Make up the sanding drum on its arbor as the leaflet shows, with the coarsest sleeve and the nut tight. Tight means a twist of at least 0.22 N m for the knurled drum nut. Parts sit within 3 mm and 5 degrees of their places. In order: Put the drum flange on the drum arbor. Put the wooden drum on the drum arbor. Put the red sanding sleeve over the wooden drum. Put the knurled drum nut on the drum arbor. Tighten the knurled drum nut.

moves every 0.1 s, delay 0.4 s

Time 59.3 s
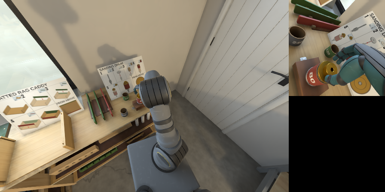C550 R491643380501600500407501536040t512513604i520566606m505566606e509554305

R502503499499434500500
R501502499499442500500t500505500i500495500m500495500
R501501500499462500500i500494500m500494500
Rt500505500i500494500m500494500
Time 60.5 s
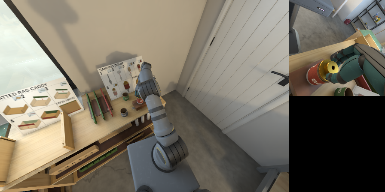C550 R491644379500600500443500418027t512517605i520557606m505556606e506576328

R500500500500551500500i499494499
R500499500500567500500
R500499501500573500500t502510498
R500499501500576500500t503512497i499493498m500495498
R501499501500576501500t503513497
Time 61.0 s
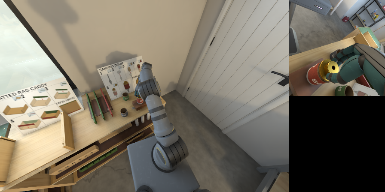C550 R491644379501600500435500424025t512518604i520557605m505556605e507575327

R501499500500576501500i499493498
R502498500500576500500
R502499499500576500500
R502500499500575500500
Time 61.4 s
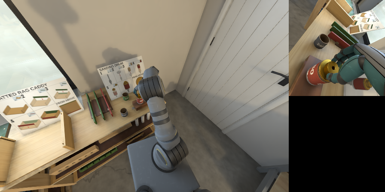C550 R491644380501600500401501488025t512518604i520556606m505556605e508562316

R501501499500571500500
R500502500501565500500t503511498i499494499m500496499
R499499501502547499500t501503500i499497500m500498500
R498498502503527499500t500499500i500499500m500499500
